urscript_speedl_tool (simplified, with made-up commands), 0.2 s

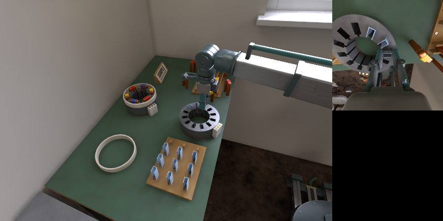R 118 550 578, 0 100 0, 46 0 89, 24. Base. Camera 620, -6 70 71, 100 9 0

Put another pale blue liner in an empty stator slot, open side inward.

speedl(in_tool([0.000, 0.000, 0.000, 0.00, 0.00, 0.00]), a=5)
rq_move(171)
set_base([0.000, 0.000, 0.00])
